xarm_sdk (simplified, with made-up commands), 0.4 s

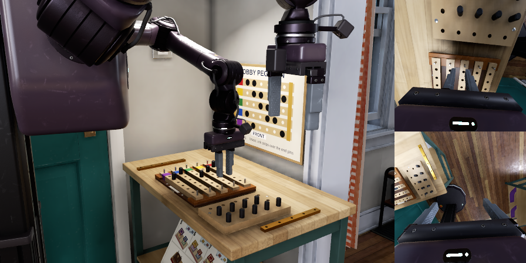R 400 -193 1131, 0 0 -100, 0 -100 0, 110. L 425 190 893, 1 0 -100, -97 -25 -1, 23. Base. Camera 69 -727 1252, 28 93 -24, 96 -29 -1
right.set_servo_cartesian([400.1, -193.0, 1130.5, 180.0, 0.1, 0.0])
right.set_gripper_position(850)
left.set_servo_cartesian([425.3, 189.8, 892.7, -179.7, 0.0, -75.5])
left.set_gripper_position(174)
base.move(0.0, 0.0, 0.0)

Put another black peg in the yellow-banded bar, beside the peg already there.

right.set_servo_cartesian([399.5, -193.4, 1130.7, 180.0, 0.0, 0.0])
left.set_servo_cartesian([457.4, 98.8, 890.4, -179.6, -0.1, -75.5])
base.move(-0.1, 0.0, 0.0)
